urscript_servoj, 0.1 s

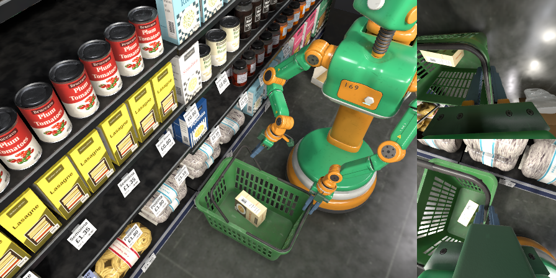R joints -4 44 -37 112 5 -88 122, 281 -290 329, 22 -39 -89, -96 -26 -12, 10. L joints 40 1 -106 48 -145 35 -94, 340 2 222, 27 -17 -95, -3 98 -18, 18. Torso joints 394. Camera 1073 68 1501, -50 -38 -78, -55 83 -4
servoj([-0.0619, 0.7668, -0.6505, 1.9612, 0.0910, -1.5315, 2.1251]) # right
rq_move(222) # right
servoj([0.7011, 0.0250, -1.8564, 0.8388, -2.5310, 0.6119, -1.6432]) # left
rq_move(198) # left
set_torso([0.394])

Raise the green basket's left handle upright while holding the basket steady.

servoj([-0.0525, 0.7633, -0.7294, 2.0406, 0.0216, -1.5698, 2.0470]) # right
rq_move(232) # right
servoj([0.7023, 0.0356, -1.8554, 0.8529, -2.5395, 0.6071, -1.6374]) # left
rq_move(211) # left
